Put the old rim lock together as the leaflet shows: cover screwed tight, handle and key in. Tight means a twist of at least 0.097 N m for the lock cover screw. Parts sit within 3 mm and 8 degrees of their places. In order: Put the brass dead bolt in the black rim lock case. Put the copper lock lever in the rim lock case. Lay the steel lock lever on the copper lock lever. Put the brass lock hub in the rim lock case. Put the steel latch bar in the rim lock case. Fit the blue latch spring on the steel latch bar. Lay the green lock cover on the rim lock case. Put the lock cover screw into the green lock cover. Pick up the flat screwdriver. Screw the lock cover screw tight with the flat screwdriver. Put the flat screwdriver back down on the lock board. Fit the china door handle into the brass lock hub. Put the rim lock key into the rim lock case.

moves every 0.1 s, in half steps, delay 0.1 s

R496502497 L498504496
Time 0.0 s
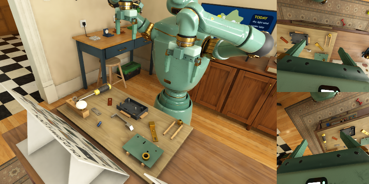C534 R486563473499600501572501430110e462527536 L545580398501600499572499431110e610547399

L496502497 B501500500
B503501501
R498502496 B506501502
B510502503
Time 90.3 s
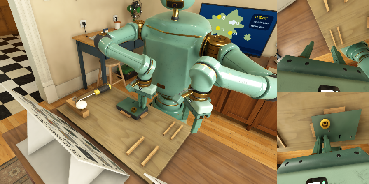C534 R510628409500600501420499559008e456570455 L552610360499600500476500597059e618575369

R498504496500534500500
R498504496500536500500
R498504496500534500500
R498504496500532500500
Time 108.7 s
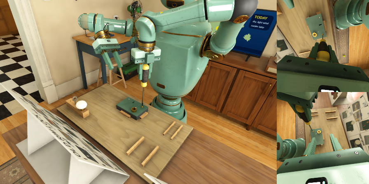C534 R480582415544573448439482423046e424555506 L511589409500600499592500539029e574515387

L496510497
hold
hold
L494504497
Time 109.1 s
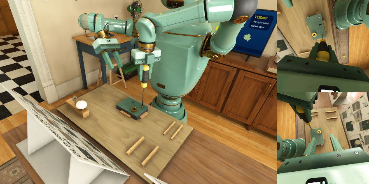C534 R480582416544573447439482423046e424555506 L511590409500600499592500539029e574515387

L495500498
L495500498
hold
L494502497
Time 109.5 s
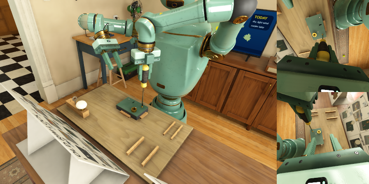C534 R480582415544573448439482423046e424555506 L510590409500600499592500539029e574515387

L493502495
L490502494
L490502494
L494502497
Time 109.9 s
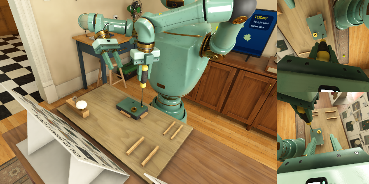C534 R480582415544573448439482423046e424555506 L509590408500600499592500539029e573516387

L499504498
L503504501
hold
L500504500
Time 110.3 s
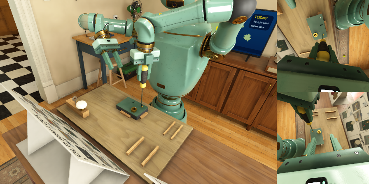C534 R480582415544573448439482423046e424555506 L510590408499600499592501539029e574516387

hold
hold
L500500500
L499496498
L496496497
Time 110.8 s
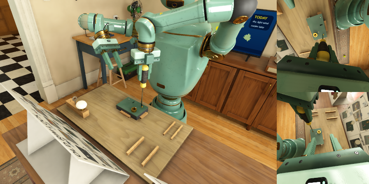C534 R480582415544573448439482423046e424555506 L510590409500600499592501539029e574515387

hold
hold
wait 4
L497502499
L498504501
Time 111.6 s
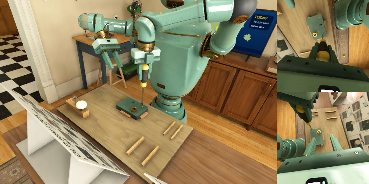C534 R480582415544573448439482423046e424555506 L510589409500600499592500539029e574515387

L498506501
hold
L495504496
L493502495
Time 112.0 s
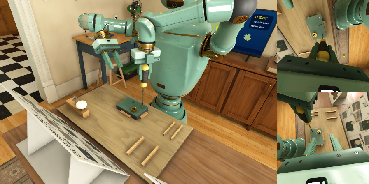C534 R480582415544573448439482423046e424555506 L510590409500600499592500539029e574515387

L489502492500498500500
L489502492
hold
L496502497499504503500
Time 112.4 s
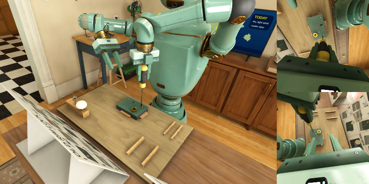C534 R480582415544573448439482423046e424555506 L509590408501600500592499540029e573516387

L500504500
L503504501500500500500
L501504502
hold
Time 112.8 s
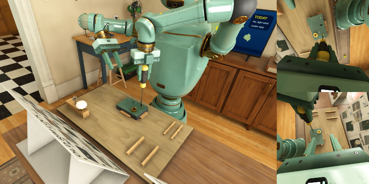C534 R480582415544573448439482423046e424555506 L510590409499600499592501539029e574516387

hold
hold
L499500498
L499496498
L497496499502498499500
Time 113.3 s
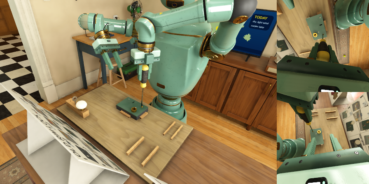C534 R480582415544573448439482423046e424555506 L510589409500600499592500539029e574515387

hold
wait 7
L499504498
L499506498
L497506499
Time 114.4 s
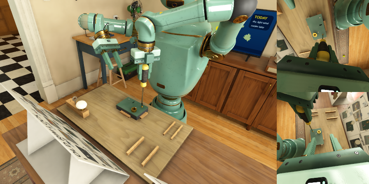C534 R480582415544573448439482423046e424555506 L510589409500600499592500539029e574515387

L494504497
L493502495
L490502494500496500500
L489502492
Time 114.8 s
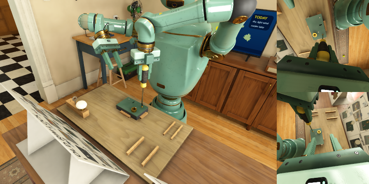C534 R480582415544573448439482423046e424555506 L510590409500600500592500539029e574516387

L490502494499504503500
L494502497497510504500
L499504498497504504500
L502504499499498503500
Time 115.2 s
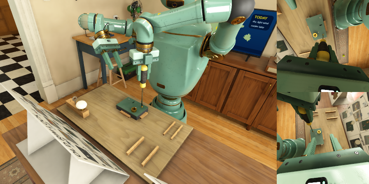C534 R480582415544573448439482423046e424555506 L509590409501600500593499537029e573516387

L502504499
L499504498500498500500
hold
hold
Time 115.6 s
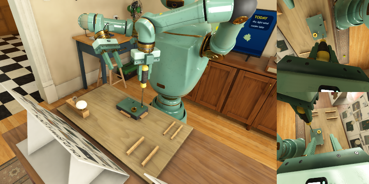C534 R480582415544573448439482423046e424555506 L510590409500600499592500539029e574516387

L497502499500522500500
L497502499500548500500
L497502499502576499500
L496502497502596499500
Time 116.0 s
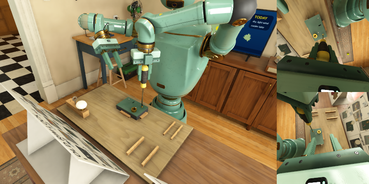C534 R480582415544573448439482423046e424555506 L510590409500600499597500523029e574518385

L496502497502604499500
L497502499502604499500
L496502500502604499500
L496502500503604501500
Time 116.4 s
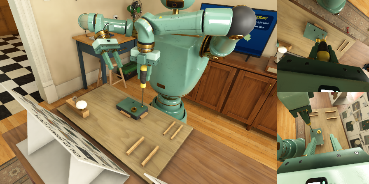C534 R480582415544573448439482423046e424555506 L510590409501600499581499442029e573529378

L497502499503606501500
L497502499503606501500
L496502500503606501500
L496502502503606501500
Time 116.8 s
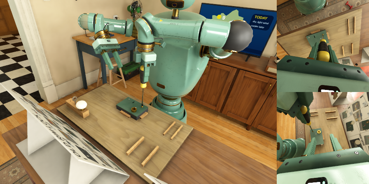C534 R480582415544573448439482423046e424555506 L510590409501600499515498401029e572538374

L496502502503606501500
L496502502504604500500e495534491
L496502502504606500500
L497502499504606500500
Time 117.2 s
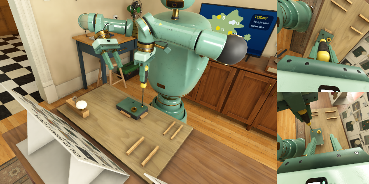C534 R480582415544573448439482423046e424556506 L510590409501600499440499420029e570549372

L498502501502606499500
L498502501502606499500
L497502499502606499500
L497504499504604498500e502498499
